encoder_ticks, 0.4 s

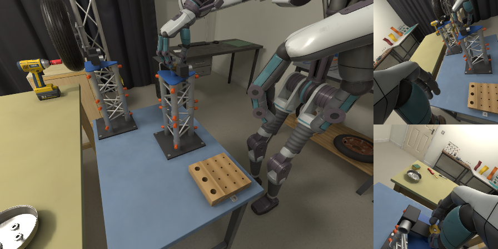R joints 78 47 -71 128 40 -88 72, 604 -96 1087, 4 2 -100, 100 4 4, 17, tips 21 38 153, 34 76 154, 9 75 154. L joints 40 77 -20 117 92 -66 -15, 562 381 1134, 0 0 -100, -70 71 0, 48, tips 21 -24 153, 34 -92 155, 10 -93 155. Torso joints 546. Base. Camera 797 528 1283, -29 -75 -60, -93 36 -1
2939,2588,1243,3505,2508,1045,2869,17,21,38,153,34,76,154,9,75,154,2498,2921,1818,3378,3096,1293,1879,48,21,-24,153,34,-92,155,10,-93,155,546,0,0,2048

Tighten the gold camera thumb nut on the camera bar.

2940,2565,1238,3504,2482,984,2920,2,22,51,150,33,71,153,8,70,153,2498,2920,1818,3377,3097,1293,1878,49,21,-24,153,34,-92,155,10,-93,155,546,0,0,2048
